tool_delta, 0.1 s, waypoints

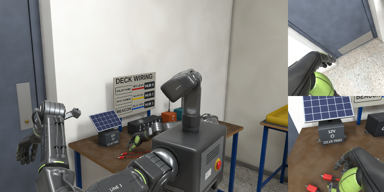R -84 648 1432, -61 77 -20, -31 0 95, 17, tips 15 24 125, 16 69 125, 6 43 74, -10 40 66, -21 39 59. L -335 410 777, 0 100 -1, 81 0 -59, 96, tips 15 12 123, 21 -106 124, 4 -106 125, -13 -107 122, -28 -104 102. Base. Camera 692, 0 23 97, 100 0 0

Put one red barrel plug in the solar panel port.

R499506532501499499501t500500500i500500500m500500500r500500500l500500501 L500499500500501500500 B500500500
